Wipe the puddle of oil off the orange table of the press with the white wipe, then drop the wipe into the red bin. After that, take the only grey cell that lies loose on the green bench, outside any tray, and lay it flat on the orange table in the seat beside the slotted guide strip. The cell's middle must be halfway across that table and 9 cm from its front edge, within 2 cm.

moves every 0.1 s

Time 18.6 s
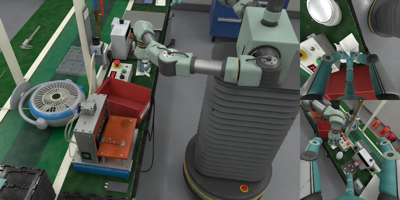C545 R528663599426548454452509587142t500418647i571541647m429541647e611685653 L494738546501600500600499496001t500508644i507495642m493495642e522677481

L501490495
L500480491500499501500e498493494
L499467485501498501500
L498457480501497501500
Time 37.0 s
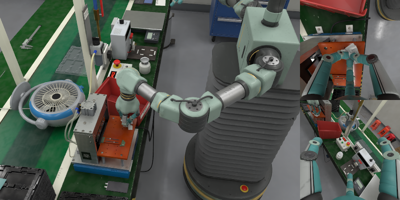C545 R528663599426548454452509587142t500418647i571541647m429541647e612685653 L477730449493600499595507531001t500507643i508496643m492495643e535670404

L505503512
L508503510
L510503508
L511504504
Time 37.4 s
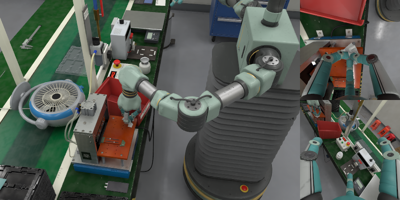C545 R528663599426548454452509587142t500418647i571541647m429541647e612685653 L479730453492600499595508531001t500507643i508495643m492495643e535670405

L512504500
L511504494
L509504491
L506504488
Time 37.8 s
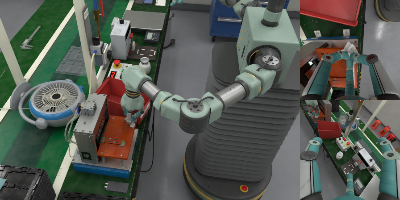C545 R528663599426548454452509587142t500418647i571541647m429541647e612685653 L482730452492600500595508531001t500507643i508495643m492495643e536670403

L503504487
L500504487
L497504488
L495504491
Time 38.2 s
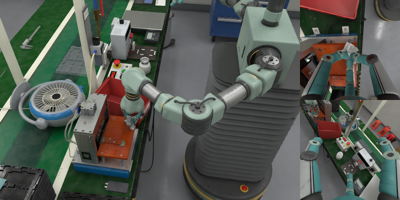C545 R528663599426548454451509587142t500418647i571541647m429541647e612685653 L481730449492600500595507531001t500507643i508496643m492495643e538670401

L493504494
L493504499
L494503503
L497503505
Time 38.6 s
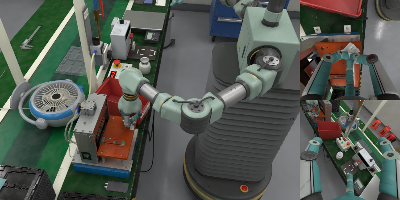C545 R528663599426548454451509587142t500418647i571541647m429541647e611685653 L479730449493600500595507531001t500507643i508496643m492495643e537670402

L500503506
L504503506
L506503505
L506503503
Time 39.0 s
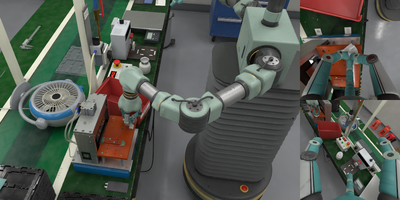C545 R528663599426548454452509587142t500418647i571541647m429541647e612685653 L479730451492600499595508531001t500506643i508495643m492495643e536670403

hold
hold
hold
hold
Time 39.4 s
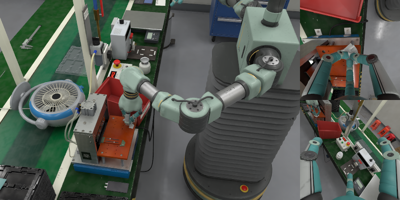C545 R528663599426548454452509587142t500418647i571541647m429541647e612685653 L480730451492600499595508531001t500506643i508495643m492495643e536670403

hold
L503502499
L503495500
L503486500
